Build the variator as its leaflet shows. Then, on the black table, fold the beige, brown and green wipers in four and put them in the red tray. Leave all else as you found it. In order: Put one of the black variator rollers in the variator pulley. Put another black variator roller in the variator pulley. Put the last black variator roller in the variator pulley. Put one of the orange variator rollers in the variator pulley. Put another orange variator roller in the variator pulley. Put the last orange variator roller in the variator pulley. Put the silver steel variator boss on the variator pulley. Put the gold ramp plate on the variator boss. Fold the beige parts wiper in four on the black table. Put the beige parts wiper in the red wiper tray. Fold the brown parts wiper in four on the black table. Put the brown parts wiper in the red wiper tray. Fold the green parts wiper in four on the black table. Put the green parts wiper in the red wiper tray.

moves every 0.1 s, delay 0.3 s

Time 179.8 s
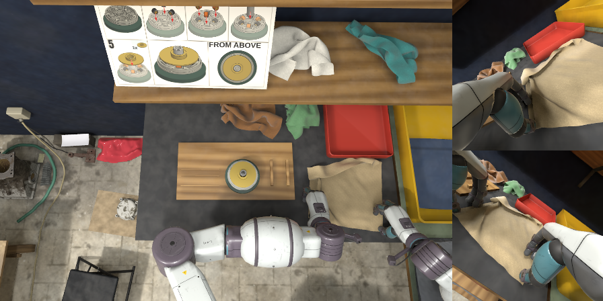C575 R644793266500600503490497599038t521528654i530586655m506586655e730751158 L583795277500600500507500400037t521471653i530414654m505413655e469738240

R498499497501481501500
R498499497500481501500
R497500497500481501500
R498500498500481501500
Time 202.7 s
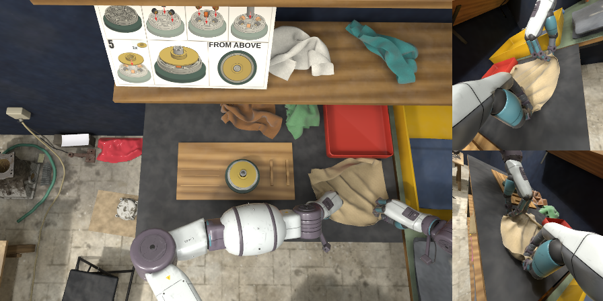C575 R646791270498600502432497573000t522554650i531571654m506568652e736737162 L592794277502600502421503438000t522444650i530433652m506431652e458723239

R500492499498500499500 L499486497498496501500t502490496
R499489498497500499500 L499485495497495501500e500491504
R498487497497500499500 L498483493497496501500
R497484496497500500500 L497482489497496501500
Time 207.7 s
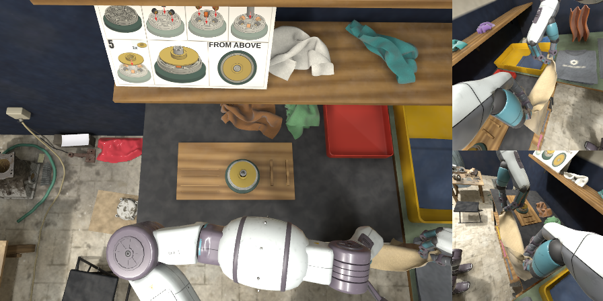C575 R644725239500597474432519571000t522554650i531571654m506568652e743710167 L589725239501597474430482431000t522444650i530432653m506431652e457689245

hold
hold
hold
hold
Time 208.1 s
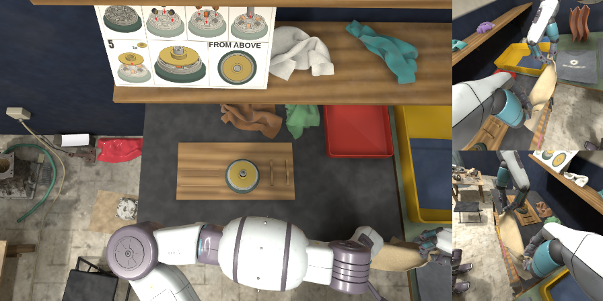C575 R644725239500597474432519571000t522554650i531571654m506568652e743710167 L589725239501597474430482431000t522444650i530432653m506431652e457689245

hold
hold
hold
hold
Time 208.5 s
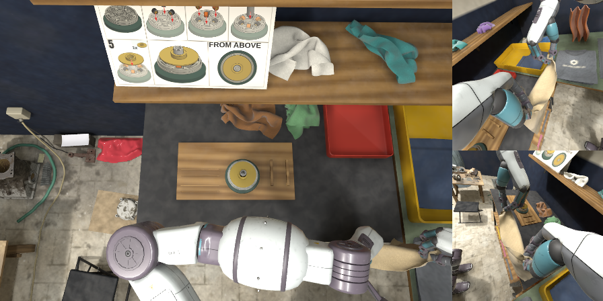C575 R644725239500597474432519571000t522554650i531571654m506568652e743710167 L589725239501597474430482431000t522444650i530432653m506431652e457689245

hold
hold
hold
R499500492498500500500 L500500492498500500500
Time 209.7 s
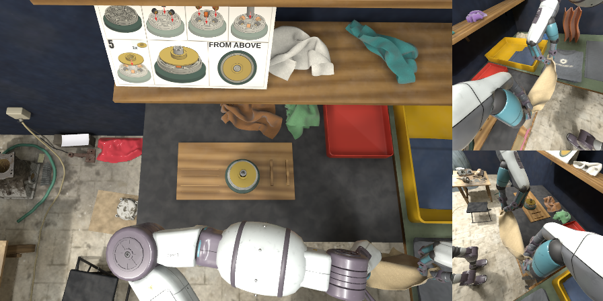C575 R643727228500593462432528568000t522554650i531571654m506568652e744709165 L588726228501592462430473434000t522444650i530432653m506431652e456691244

R500535499 L500536499e498516496
R500535499 L500535499e498517496
R500533501501500500500 L500533501501500500500e498517496
R500529506504500500500 L499529506504500500500
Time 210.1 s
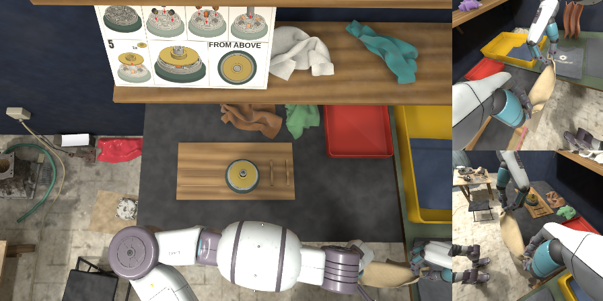C575 R643738228500591460432530567000t522554650i531571654m506568652e744712163 L588737228501591459430472435000t522444650i530432653m506431652e455696243

R500527512508500500500 L500527512508500500500
R500525520510500500500 L500526520510500500500
R500524528510500500500 L500524528510500500500
R500521535510500500500 L499521535510500500500
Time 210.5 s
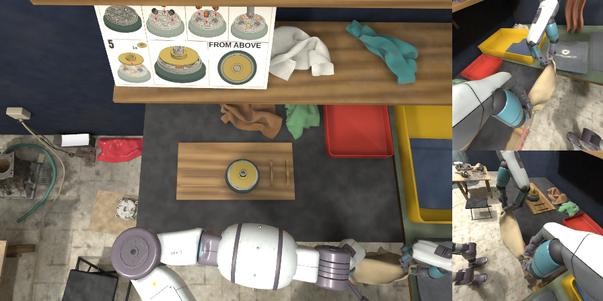C575 R643751229500593462432528568000t522554650i531571654m506568652e744716159 L588750229501593462430473434000t522444650i530432653m506431652e454703242

R500519537510500500500 L499518537510500500500e499504498
R500513535510500500500 L500513535509500500500
R500508532508500500500 L500508533508500500500
R500504531506500500500e494505514 L500504530506500500500
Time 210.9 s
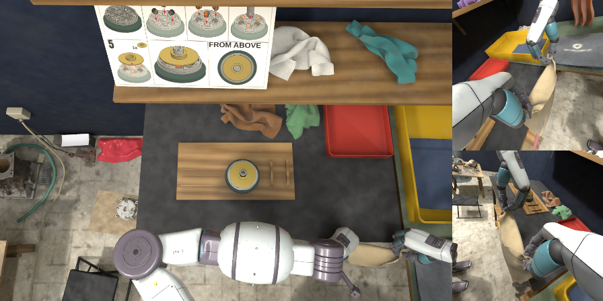C575 R643760241500597474432519570000t522554650i531571654m506568652e743721160 L588759241500597475429482431000t522444650i530432653m506431652e454707241

R499503530504500500500 L500503530504500500500
R500502531504500500500 L499503530503500499500
R500503530 L500503530503500499500
R500503530503500500500 L500503530503499500500e502498502
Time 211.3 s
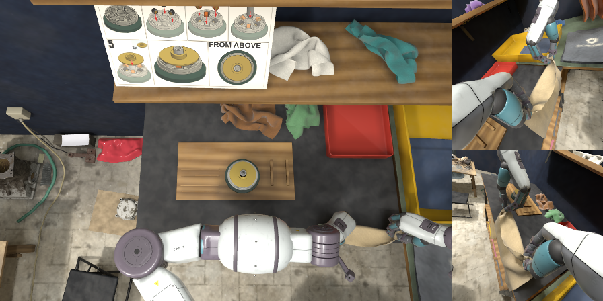C575 R643764254500599483432512572000t522554650i531571654m506568652e740725165 L588763254500599484429488430000t522444650i530432653m506431652e454708241

R500502529503500500500 L500502530503499500500e503497503
R500502530503500500500 L500502530503500500500e503498503
R500502529503500500500 L500502529e503500503
R499502530503500500500 L500502529502500500500e504500503
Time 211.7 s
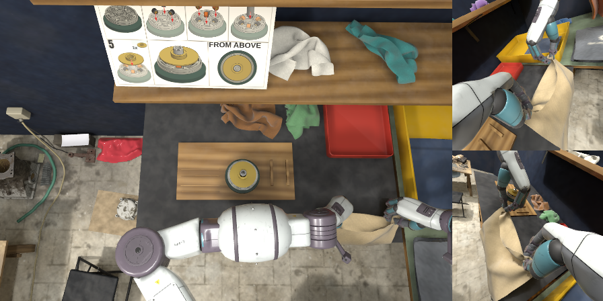C575 R643765267500599487431510572000t522554650i531571654m506568652e736728172 L588764267500599487430491430000t522444650i530432653m506431652e454708241

R500502530503500500500 L500502529503500500500e504500503
R500502529503501500500 L500502529503500500500e503500503
R500501529 L499501530503500500500e505499504
R500500530503500499500 L500500530503499499500
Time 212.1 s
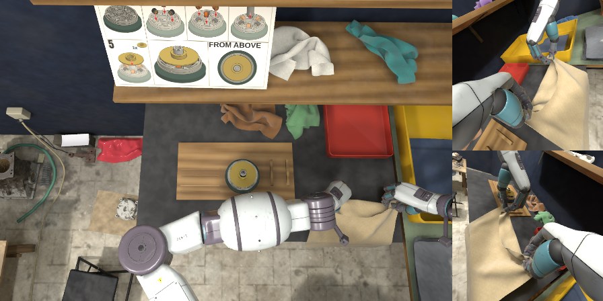C575 R643765279500599490431507572000t522554650i531571654m506568652e732730179 L588765279500599490429493430000t522444650i530432653m506431652e456707242

R499501530503500500500 L500501530
R500501530503500500500 L500502530503500500500
R500501530503500500500 L500501530503500500500
R500500530503500500500 L500501529503500500500
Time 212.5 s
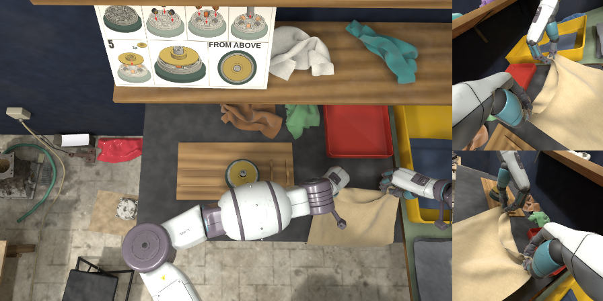C575 R643766291500600493431505573000t522554650i531571654m506568652e727731186 L588765291501600493430495429000t522444650i530432653m506431652e458707244

R500501529503500500500 L499500529503500500500e507498505
R500500529503500500500 L500501530503500500500e508497506
R500500528503500499500 L500500529
R499500524 L500500524502500500500
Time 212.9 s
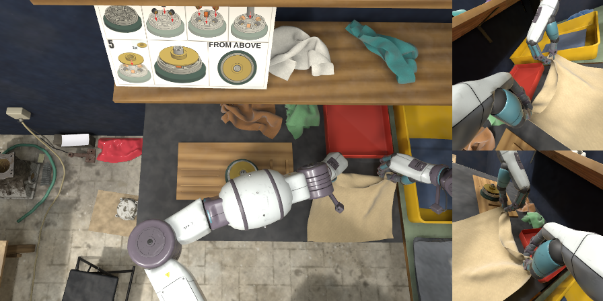C575 R643766303499600496432503573000t522554650i531571654m506568652e722732194 L588766303500600496430497429000t522444650i530432653m506431652e461708246

R500500518502500500500 L500499518
R500500511502500500500 L500500511502500500500
R501500506 L500500506
hold
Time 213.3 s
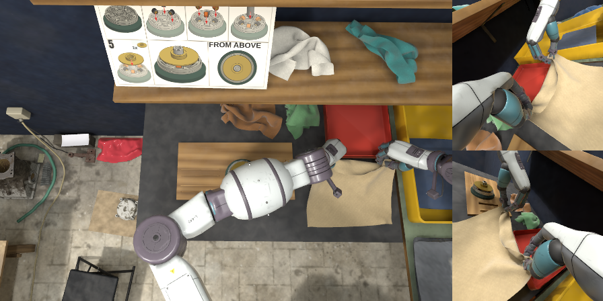C575 R642766314500600498431501573000t522554650i531571654m506568652e717732200 L588766314500600499429499429000t522444650i530432653m506431652e465707248

hold
hold
hold
R500502497e504498497 L500502495
R500504492 L500505490
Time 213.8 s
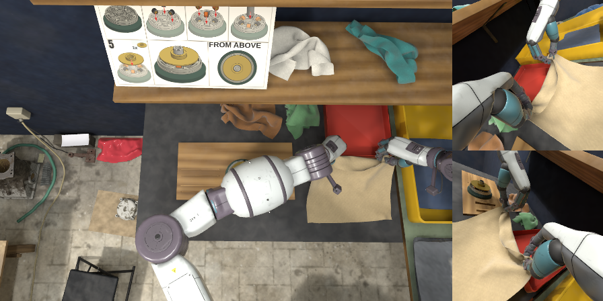C575 R643766316500600500431500573000t522554650i531571654m506568652e715732202 L588766316500600500430500429000t522444650i530432653m506431652e466708249

R501507486500499500500 L501508482
R502510482500498500500 L501509478
R502511480500498500500 L502510475e492504494
R502511480500498500500 L502511474e492503494
R501511479 L502511475e494504495
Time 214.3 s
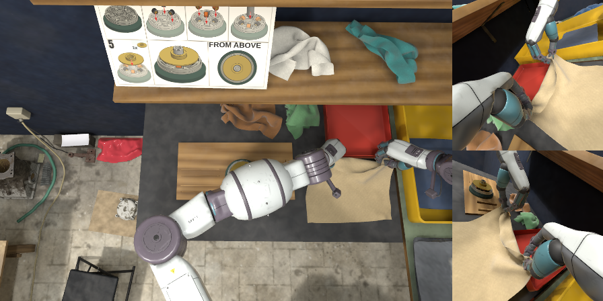C575 R643768313500600500431500573000t522554650i531571654m506568652e717733200 L588767313500600500430500429000t522444650i530432653m506431652e464709248

R501512478 L501512475e493507494
R501512477500499500500 L501512474e494507494
R501511477 L502512473e495507495
R502511477499499501500 L502511475e495507495
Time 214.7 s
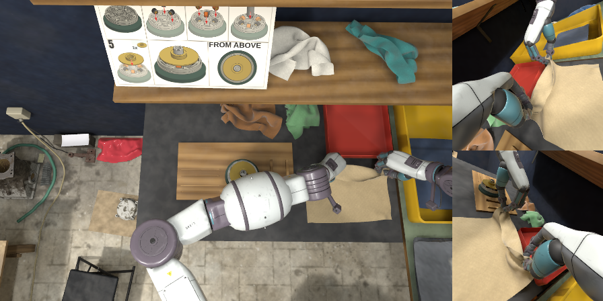C575 R643772305500600501429500571000t522554650i531571654m506568652e721735193 L589772303500600500430500429000t522444650i530432653m506431652e462711246

R502513477499499501500 L501512476e496508495
R502512479 L501512478e496507495
R500513480500499500500 L501514479e497508496
R500513482 L501513481e497508496
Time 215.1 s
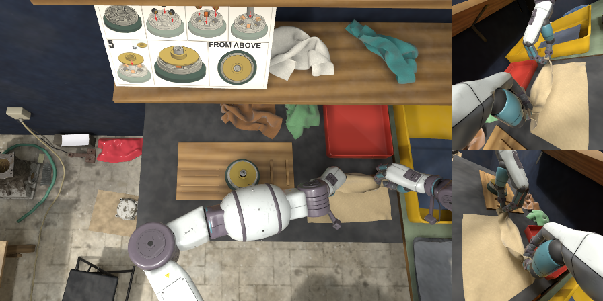C575 R644778295500600500428500570000t522554650i531571654m506568652e726736184 L590777291500600500430500429000t522444650i530432653m506431652e459714243

R500513482499499500500 L501513481e497508496
R501513483499499500500 L500513482
R501513483 L500513483
R500511487500499500500 L500511487
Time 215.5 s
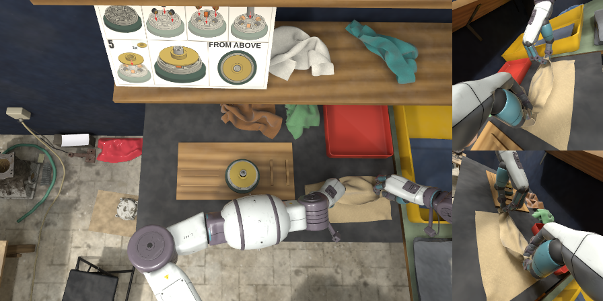C575 R644782288500600501428499569000t522554650i531571654m506568652e729737179 L590781284500600500430500429000t522444650i530432653m506431652e458717242

R500508491 L501509491
R500505495 L500505495
R500504497 L500504497
hold
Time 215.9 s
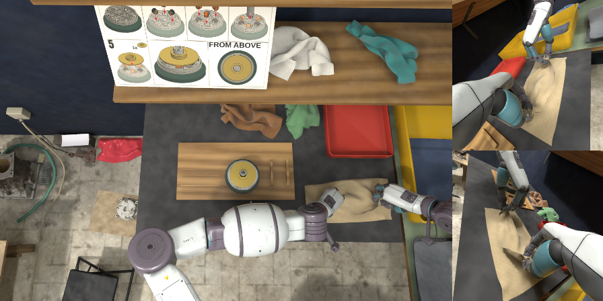C575 R644787281500600500427500568000t522554650i531571654m506567652e731738174 L590786277500600500430500429000t522444650i530432653m506431652e458720240

R500501499
hold
hold
hold
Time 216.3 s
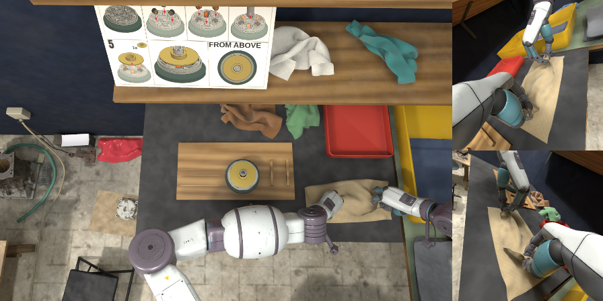C575 R644789280500600500427500568000t522554650i531571654m506567652e731739172 L590788276500600500430500429000t522444650i530432653m506431652e458721240

R500502500 L500502499
R500504499 L500505498
R500507498501500501500 L500508497501500499500
R501508497 L500510497
R501510497501500501500 L499511497501500499500
R501510497501500501500 L499511497501500499500
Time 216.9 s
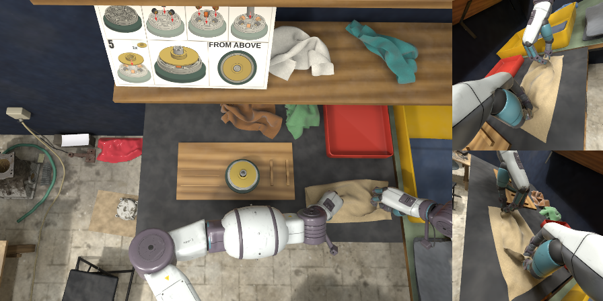C575 R644790280500600500427500568000t522554650i531571654m506567652e731739172 L590789275500600500430500429000t522444650i530432653m506431652e458722239

R500509497 L499510498
R500506498t501510497i499490497 L500507498t502492497i500508497
R500503499t501507498i499492498m501500500 Lt501495498i500506498m500501500
Rt501505498i499493498 Lt501497499i500505499
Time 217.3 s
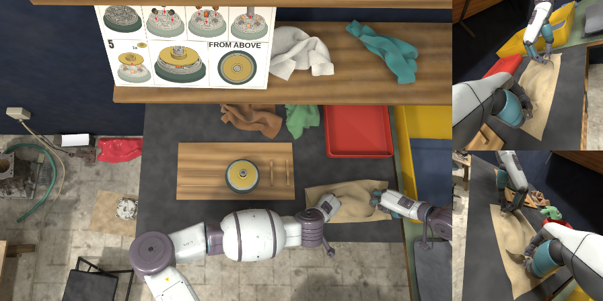C575 R645794278498600502427498568000t522554650i531571654m506567652e731741170 L590794274502600502430502429000t522444650i530432653m506431652e457725238

Rt500502500i499495499m500502501 L499501500t501500500i499503499m500500501
R501501499t500495501i500499499m500504501 Lt500507502i500498500m500497501
R502501498t500488502i500504500m499508502 L498501499t500513503i500494501m500494501
R502500498t500490502i500502500m500504501 L498500498t500512503i500495501m500496501
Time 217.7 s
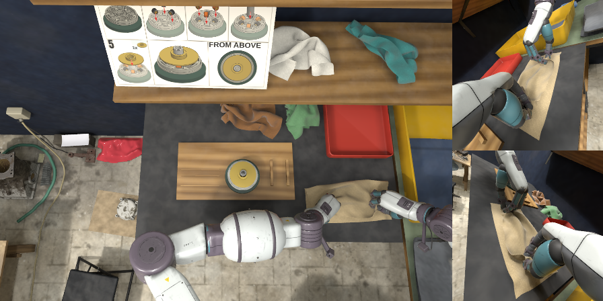C575 R645795278498600502427497568000t522553651i530571654m506568652e731741169 L590795274502600502430503429000t522445650i530432653m506431653e457726237

R502499498t500490501i500506501m500505501 L498500498t500511502i500493501m500494501e498496500
R502500498t500496501i500503501m500502501 L498500498t500504501i500497501m500498501
R503500498t500495500i500505500m500505500 L498500498t500505500i500495500m500495500
R503500498t500499500i500501500m500501500 L498500498t500501500i500499500m500499500
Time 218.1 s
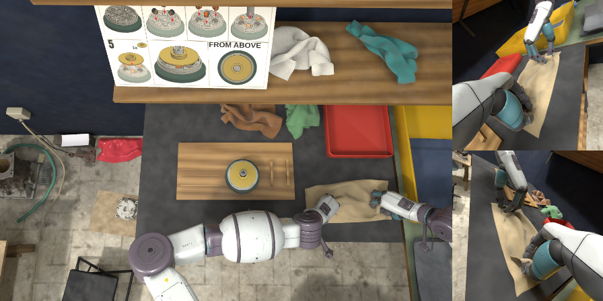C575 R645795277498600502427497568010t522543653i530573654m506574654e732741168 L589795273502600502430503429009t521457653i530427654m506426654e456726237

R503500498t500496500i500504500m500504500 L498499498t500504500i500496500m500496500
R502500497t500498500i500501500m500501500 L498500498t500502500i500499500m500499500
R502500497t500495500i500505500m500505500 L498500498t500505500i500496500m500495500
R502500498t500498500i500501500m500501500 L498500498t500501500i500499500m500499500
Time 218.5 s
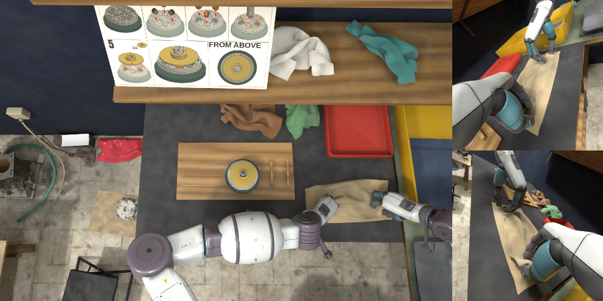C575 R646795277498600502427497568019t521539653i530577654m506578654e732740167 L589795272502600502430503429018t521461653i530422654m506422654e455725237

R502500498t500496500i500504500m500504500 L498500498t500504500i500496500m500496500
R502500498t500498500i500501500m500501500 L498500498t500502500i500498500m500499500
R503500498t500495500i500505500m500505500 L498500498t500505500i500495500m500495500
R503500498t500498500i500502500m500501500 L498500498t500501500i500499500m500499500
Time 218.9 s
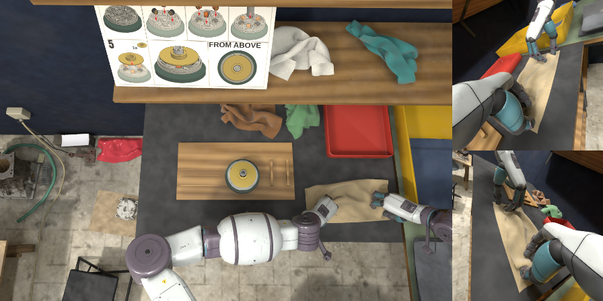C575 R647795276498600502427497568026t521535653i530581654m506581655e733740166 L588795272502600502430503429025t521465653i530419654m506419654e455725236

R503500498t500495500i500504500m500504500 L498500498t500504500i500496500m500496500
R502500497t500498500i500501500m500501500 L498500498t500501500i500499500m500499500
R502500497t500495500i500504500m500505500 L498500498t500505500i500496500m500495500
R502500498t500499500i500501500m500502500 L498500498t500501500i500499500m500499500
